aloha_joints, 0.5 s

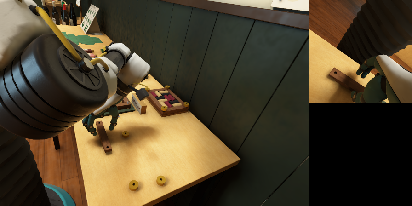R joints -17 45 107 75 -102 -116, 200 -359 45, 0 -1 -100, -64 77 -1, 38, tips 15 20 125, 23 74 126, 7 74 125, -10 40 66, -22 39 60. Torso joints 442. Base. Camera -179 -559 430, 84 10 -53, 21 -96 15
[-0.290, 0.784, 1.862, 1.311, -1.787, -2.017, 0.40, 0.015, 0.020, 0.125, 0.023, 0.074, 0.126, 0.007, 0.074, 0.125, -0.010, 0.040, 0.066, -0.022, 0.039, 0.060, 0.442, 0.000, 0.000, 0.000]

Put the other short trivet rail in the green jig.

[-0.269, 0.733, 1.815, 1.259, -1.807, -2.054, 0.31, 0.015, 0.025, 0.125, 0.023, 0.069, 0.126, 0.007, 0.069, 0.125, -0.010, 0.040, 0.066, -0.022, 0.039, 0.060, 0.442, 0.000, 0.000, 0.000]
